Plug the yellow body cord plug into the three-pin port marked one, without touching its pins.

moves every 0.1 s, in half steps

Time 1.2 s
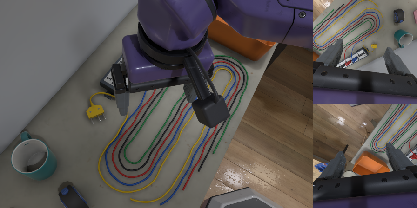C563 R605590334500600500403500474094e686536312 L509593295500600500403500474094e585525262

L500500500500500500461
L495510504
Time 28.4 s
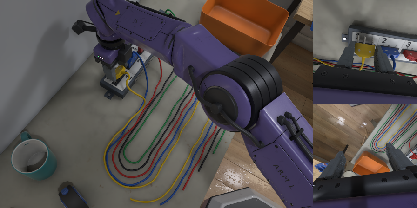C563 R605590334500600500403500474094e686536312 L488664353506600498551499586045e538582295

L526486484489500483500
L530490483489500480500
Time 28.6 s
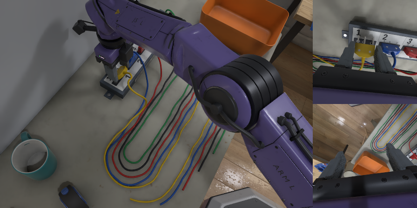C563 R605590334500600500403500474094e686536312 L490663352510599496551499586045e538582295

L527496483488500482500
L524500486490500485500
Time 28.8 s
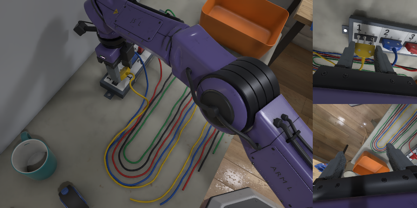C563 R605590334500600500403500474094e686536312 L492662351514599493551499586045e537583295

L517504489493500488500
L509506495
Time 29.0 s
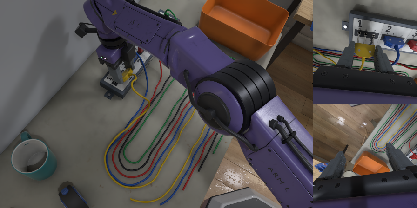C563 R605590334500600500403500474094e686536312 L494662350518598490551499586045e537584294

L503508497
L497510500
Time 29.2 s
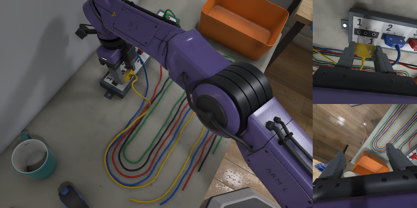C563 R605590334500600500403500474094e686536312 L494663350520597490551499586045e536586294

L494510502
L495510504
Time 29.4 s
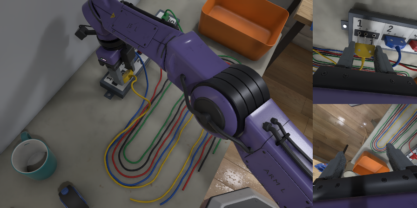C563 R605590334500600500403500474094e686536312 L494664350520597490551499586045e536587294

L495510504
L497508503
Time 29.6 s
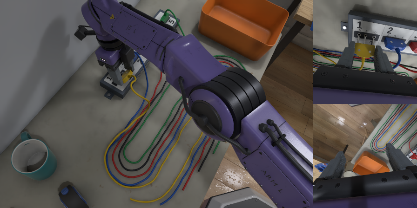C563 R605590334500600500403500474094e686536312 L493664350520597490551499586045e535589294

hold
hold
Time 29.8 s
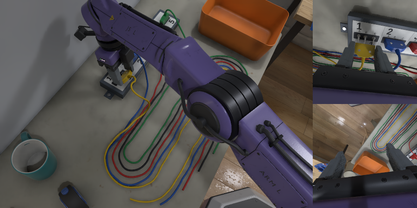C563 R605590334500600500403500474094e686536312 L493665350520597490551499586045e535591294

hold
hold
L498502501501500502500
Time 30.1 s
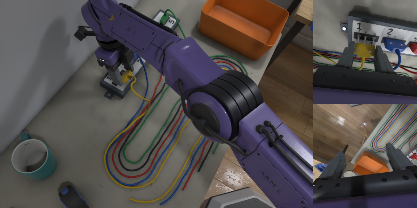C563 R605590334500600500403500474094e686536312 L493665350520597490551499586045e535591294

L497500503
L493500503501500504500
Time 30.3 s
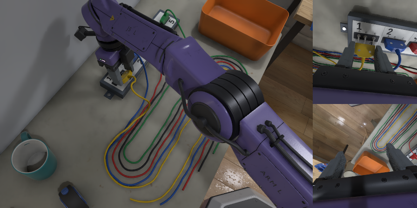C563 R605590334500600500403500474094e686536312 L493665350520598490551499586045e535591294

L491500505502500506500
L489498506503500507500
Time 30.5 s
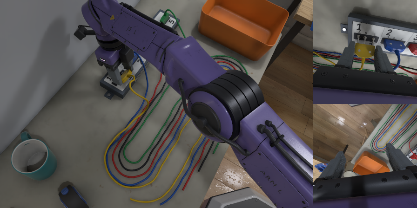C563 R605590334500600500403500474094e686536312 L493665350518598490551499586045e535591294

L489498506505502509500
L488498507505502509500
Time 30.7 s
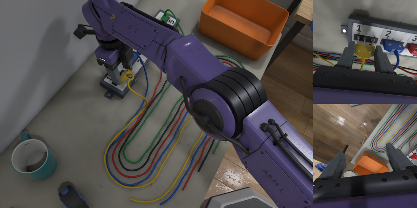C563 R605590334500600500403500474094e686536312 L492665351516598492551499586045e536589294

L488500507506502511500
L486500508506500511500
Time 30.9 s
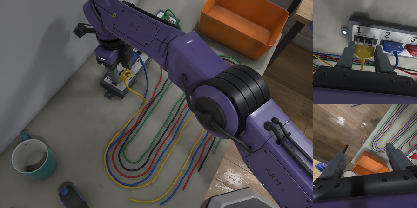C563 R605590334500600500403500474094e686536312 L491664351514599493551499586045e536587295

L486502508507500512500
L486502508507500512500
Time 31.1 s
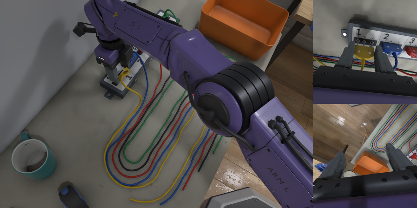C563 R605590334500600500403500474094e686536312 L490664352511599495551499586045e537586295

L483502508507500512500
L483504508507500512500
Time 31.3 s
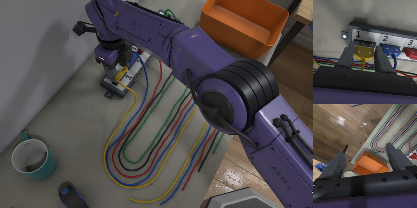C563 R605590334500600500403500474094e686536312 L489664352508600496551499586045e537584295

L485504507507500512500
L489504506
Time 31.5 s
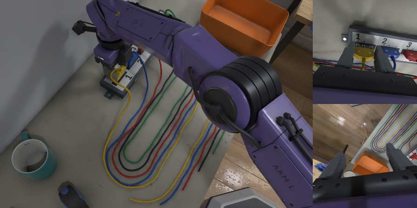C563 R605590334500600500403500474094e686536312 L488665353505600498551499586045e538582295

hold
hold
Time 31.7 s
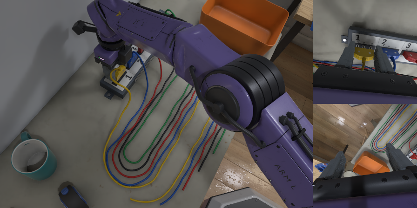C563 R605590334500600500403500474094e686536312 L488665353504600499551499586045e538581295

hold
hold
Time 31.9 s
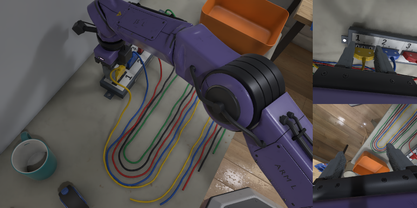C563 R605590334500600500403500474094e686536312 L488665353504600499551499586045e538581295

L498502501500502500490
hold
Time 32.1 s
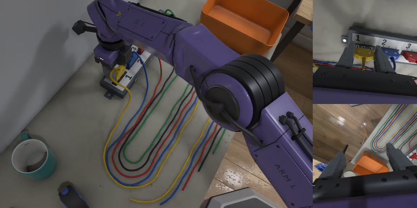C563 R605590334500600500403500474094e686536312 L488665353504600499551499586044e538581295

L498504501499500498500
L498508501497500497500
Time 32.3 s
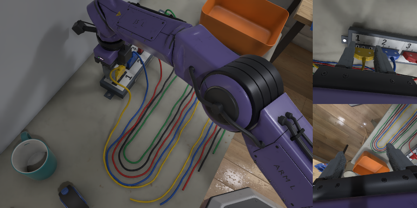C563 R605590334500600500403500474094e686536312 L487665353504600499551499586044e538582295

L498514501
L498522501
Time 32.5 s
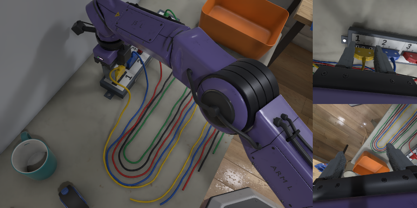C563 R605590334500600500403500474094e686536312 L487665353505600498551499586044e538584295

L498528501
L498536501501500502500
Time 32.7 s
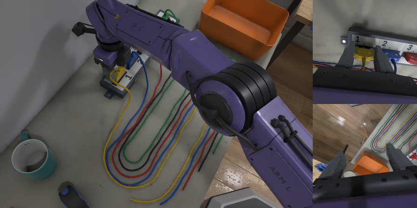C563 R605590334500600500403500474094e686536312 L487667353505600498551499586044e537585295

L498536501
L498538501
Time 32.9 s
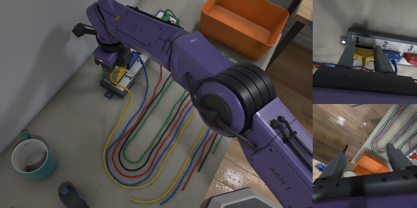C563 R606590334500600500403500474094e686536312 L487667353505600499551499586044e537586295

L498538501
L498540501
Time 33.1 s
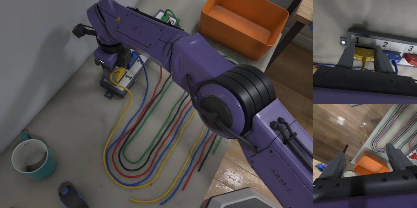C563 R606590334500600500403500474094e686536312 L487668353505600499551499586044e537587295

L498536501498500501500
hold
